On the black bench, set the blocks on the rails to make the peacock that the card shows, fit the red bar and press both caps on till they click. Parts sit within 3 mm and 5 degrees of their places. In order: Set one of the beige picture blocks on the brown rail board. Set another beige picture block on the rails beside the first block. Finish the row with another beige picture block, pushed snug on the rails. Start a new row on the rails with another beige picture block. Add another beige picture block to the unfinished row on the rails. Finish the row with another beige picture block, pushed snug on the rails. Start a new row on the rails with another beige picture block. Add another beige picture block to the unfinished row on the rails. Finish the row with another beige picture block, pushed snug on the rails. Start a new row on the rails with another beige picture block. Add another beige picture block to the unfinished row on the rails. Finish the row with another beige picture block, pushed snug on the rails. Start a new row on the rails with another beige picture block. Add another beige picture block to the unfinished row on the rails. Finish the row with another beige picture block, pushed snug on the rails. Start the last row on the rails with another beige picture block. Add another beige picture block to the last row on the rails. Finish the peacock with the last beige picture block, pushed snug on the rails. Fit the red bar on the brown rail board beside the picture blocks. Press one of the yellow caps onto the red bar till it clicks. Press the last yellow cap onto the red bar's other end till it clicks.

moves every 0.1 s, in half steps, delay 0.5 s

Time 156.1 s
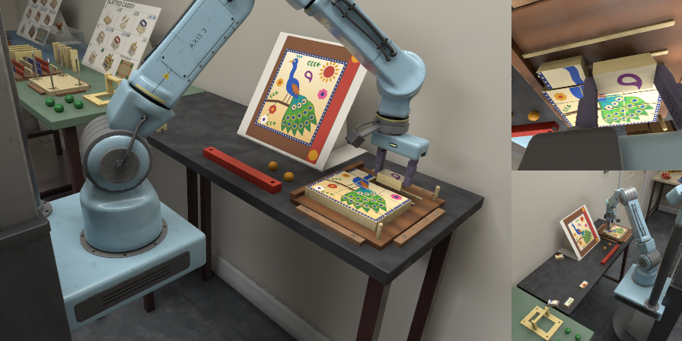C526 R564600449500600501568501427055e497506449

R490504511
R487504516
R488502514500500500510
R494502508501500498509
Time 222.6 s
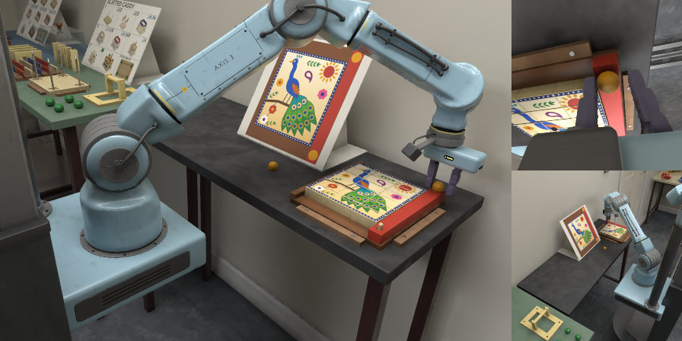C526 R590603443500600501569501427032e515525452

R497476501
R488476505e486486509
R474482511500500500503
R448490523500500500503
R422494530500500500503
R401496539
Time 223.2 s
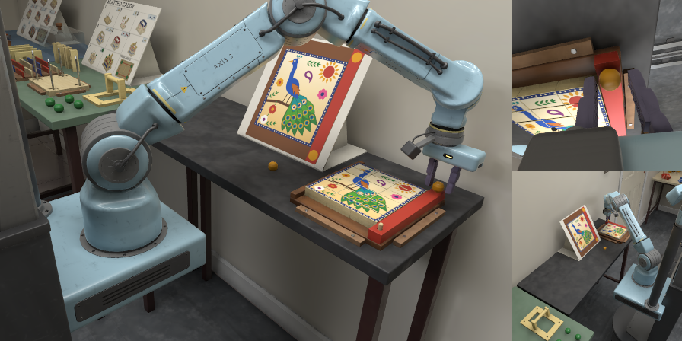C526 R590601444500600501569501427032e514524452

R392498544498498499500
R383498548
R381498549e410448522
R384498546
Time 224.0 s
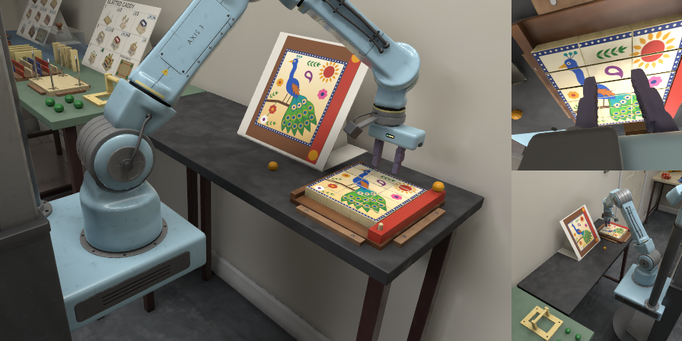C526 R561597455501600501569500428035e491505460

R390510545
R406516539
R428522531
R455528517
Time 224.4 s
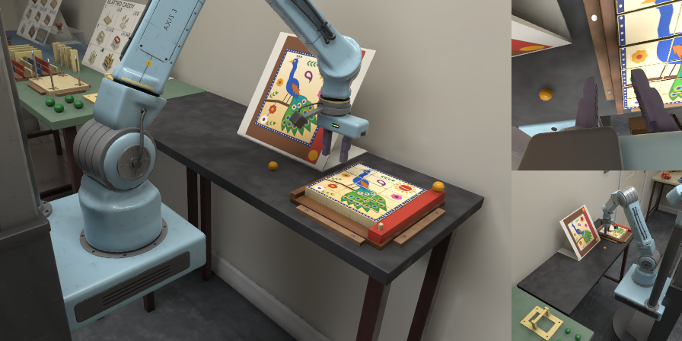C526 R536597465501600501569500428035e472495461

R478526507500500500500
R495516502
hold
hold
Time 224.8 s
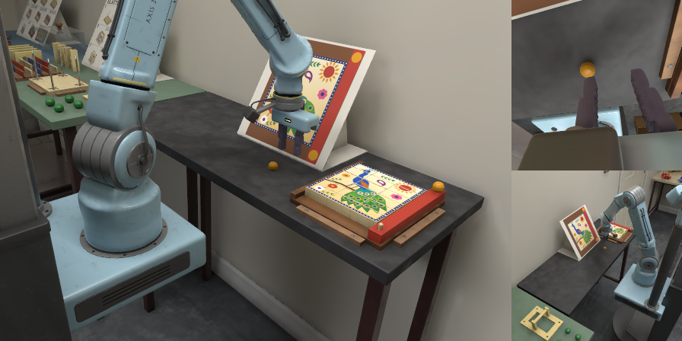C526 R513599474500600501569500428035e459490459

hold
R500512500
R501524498
R501532498
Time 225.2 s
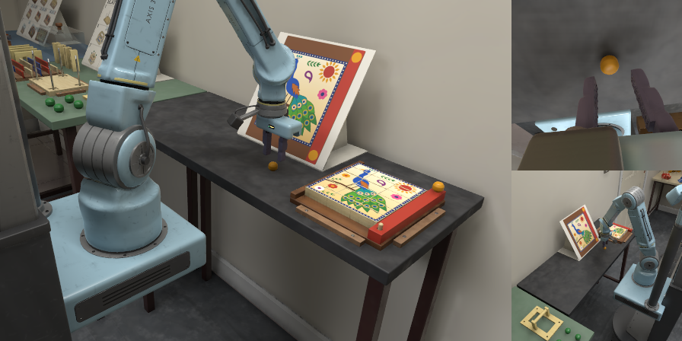C526 R507604477500600500569500428035e458491461

R499532497
R498522499
R500508500
hold
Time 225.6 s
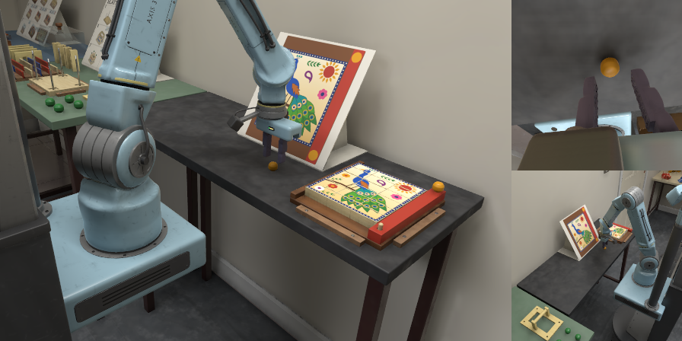C526 R507606477500600500569500428035e458491461

R500498500500500500465
hold
R500500500
hold
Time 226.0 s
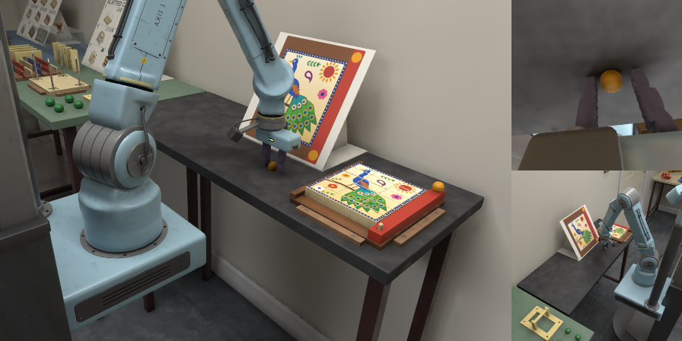C526 R507611476500600500569500428035e463493465

hold
hold
hold
hold
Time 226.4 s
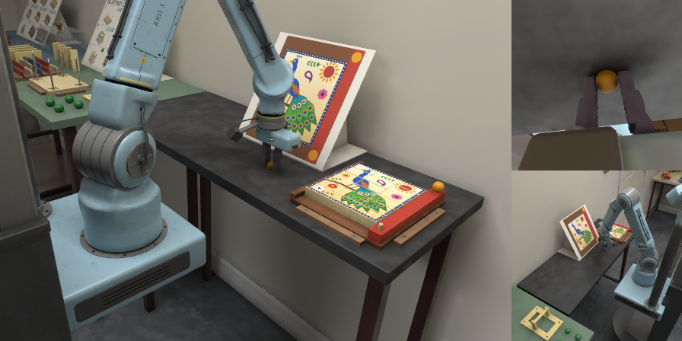C526 R507611476500600500569500428021e462493465

R500484500
R503464499e472488488
R506446492e466480474
R515436479
R534440448
R552452421
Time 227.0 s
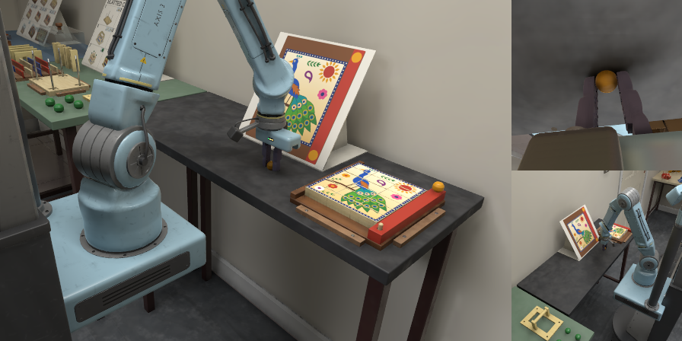C526 R507611476500600500569500428021e462493465

R564472400
R569486392
R573496384497500501500
R569500387
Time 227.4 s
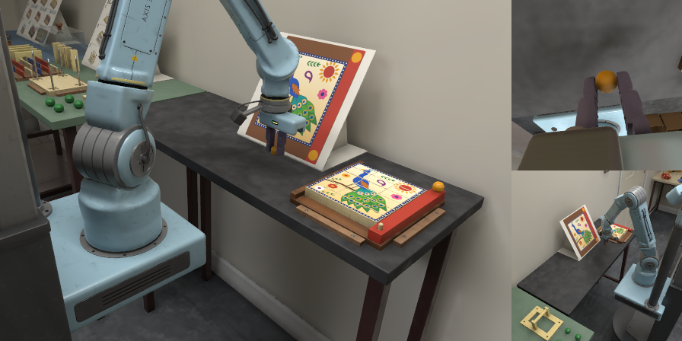C526 R509599473500600501569500428021e456489459

R571502388500500500500e565520488
R570500390
R573502389501502498500
R568504393
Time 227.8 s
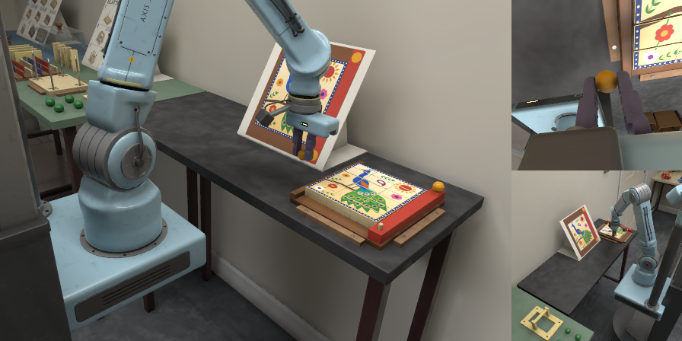C526 R523593451500600501569501428021e461488450

R559506407501500498500
R546508427
R529512452
R515516474
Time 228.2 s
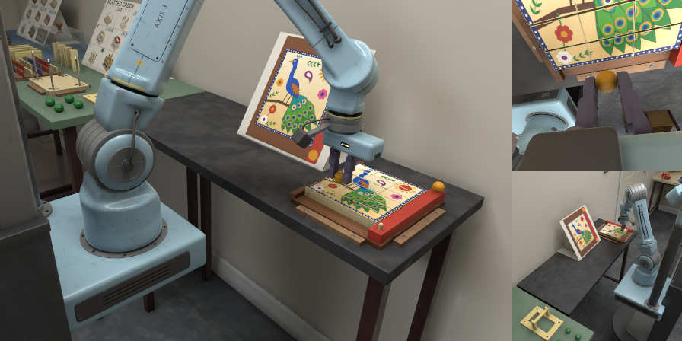C526 R538593427500600501569501428021e475492447

R506510492500500500500
hold
hold
hold
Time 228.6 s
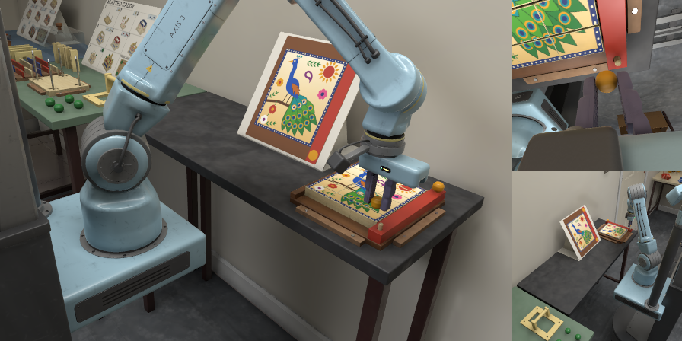C526 R550595409501600501569500428021e489498440

R500510500
R500520500e512508506
R500518500e510508507
R500510500
R500508500
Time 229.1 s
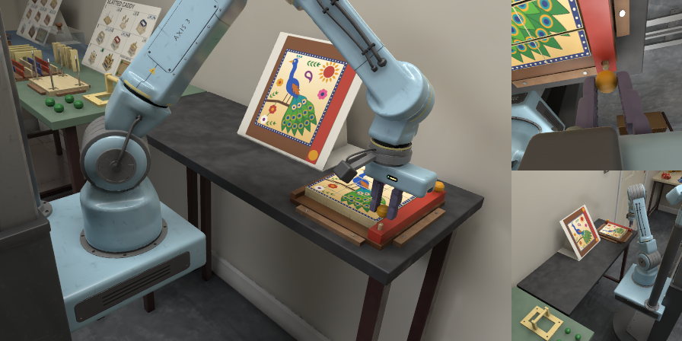C526 R551596407501600501569501428021e492500438

R500508500
R500508500
R500508500
hold
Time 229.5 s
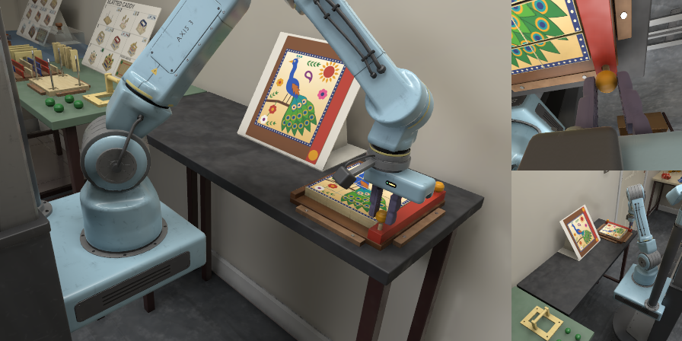C526 R551599407501600501569501427021e494501439

hold
hold
R500504500
R500508500
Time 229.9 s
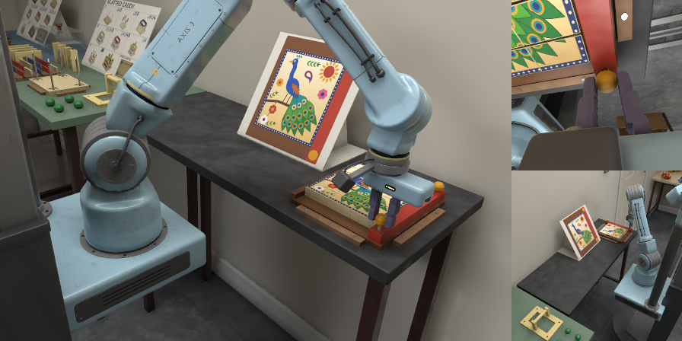C526 R551601407501600501569500427021e495502439

R499510502
R499510502
R499512502
R499514502
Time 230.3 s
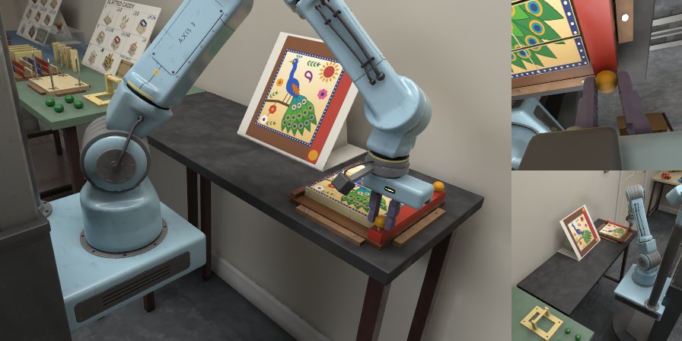C526 R551602407501600501569500427021e495502439

R499514502
hold
hold
hold
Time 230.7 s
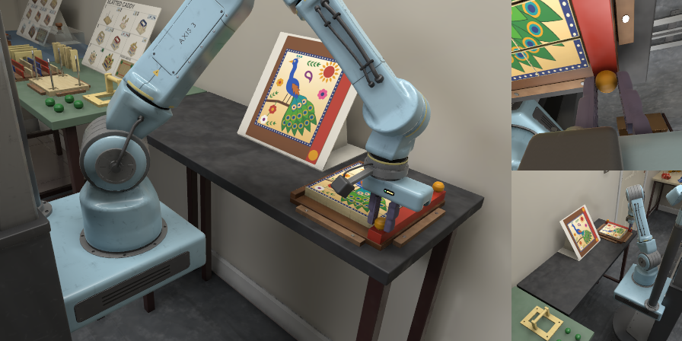C526 R551603407501600501569500428021e496503439

R499504502
R499500502
R499496502
R499494502
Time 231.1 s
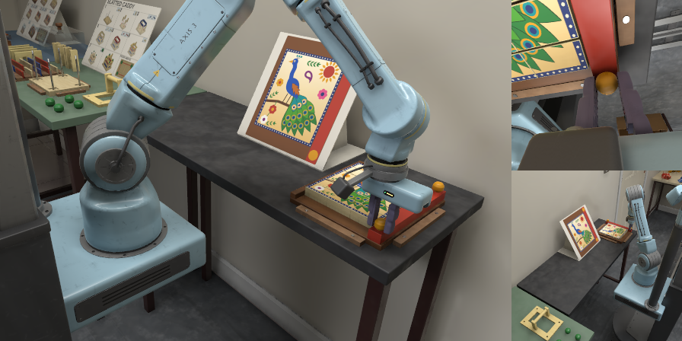C526 R552603407501600501569500428021e496503439

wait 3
R499498502
R499502502500500500511
hold
hold
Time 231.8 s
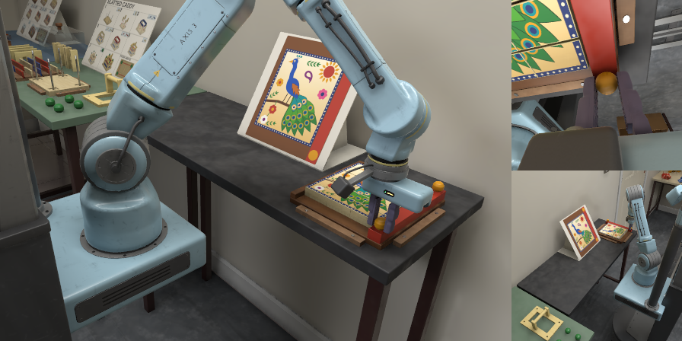C526 R551603407501600501569500428021e496503439

hold
hold
hold
R499500502
R498498504
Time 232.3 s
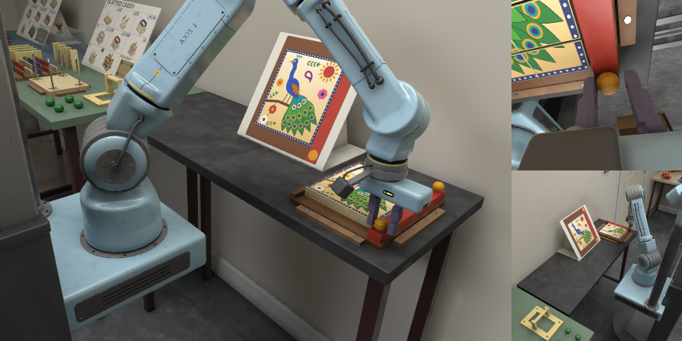C526 R551603407501600501569500428032e496503439

R499488502
R498476499
R500466500
R500458500500500500540
R497444501
R490432502
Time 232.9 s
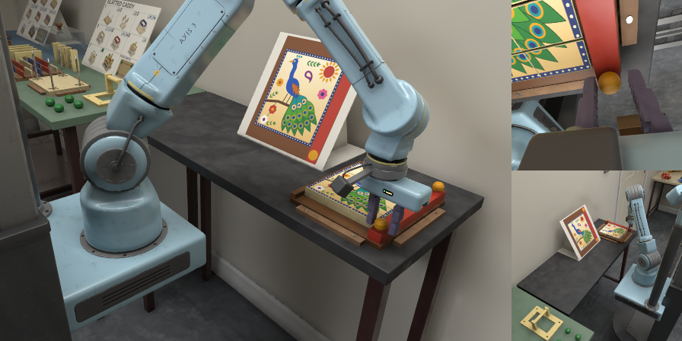C526 R551603407501600501569500428032e496503439

R481428502
R472432502
R467440503
R465450502
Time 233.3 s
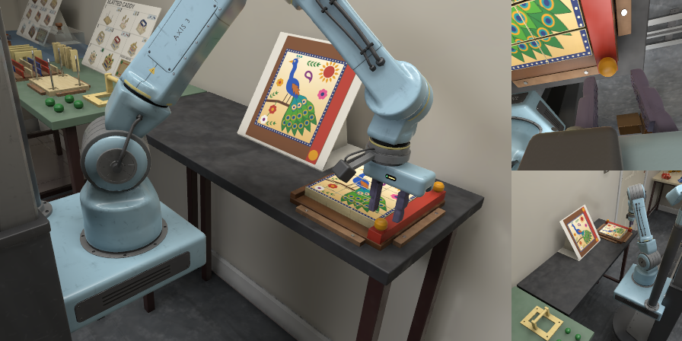C526 R551595407501600501569500428040e492500439

R470466502
R479480502
R488490501
R496496500
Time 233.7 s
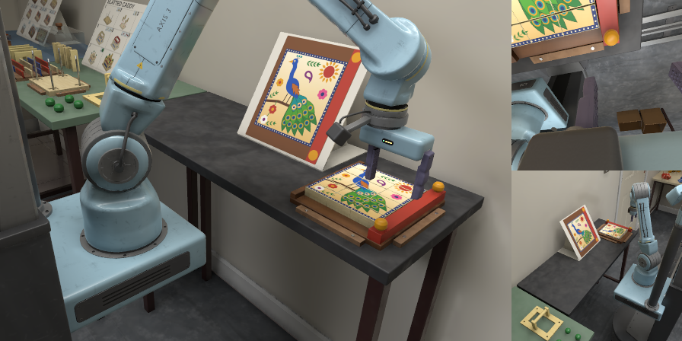C526 R546580408501600501569500428072e482494437

hold
hold
hold
hold
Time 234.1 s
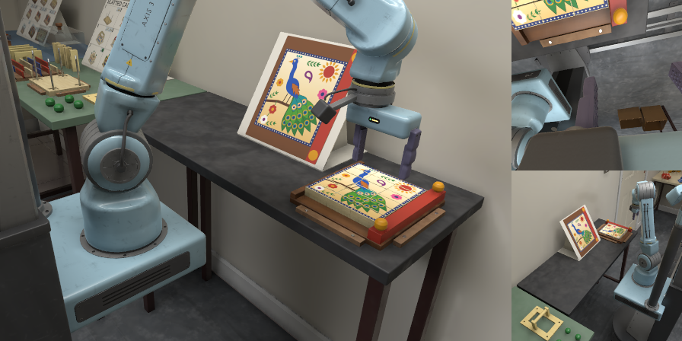C526 R540573408501600501569500428072e472489436

hold
hold
hold
hold
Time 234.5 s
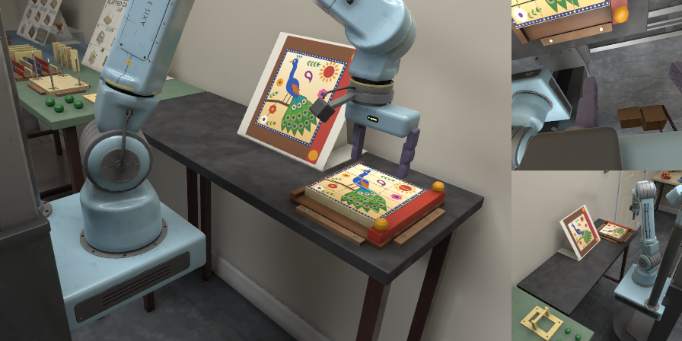C526 R540573408501600501569501428072e472489435

hold
hold
hold
hold
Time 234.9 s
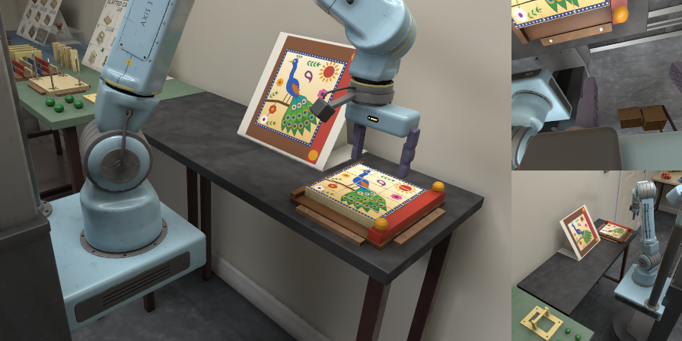C526 R540573408500600501569501428072e472489435

done
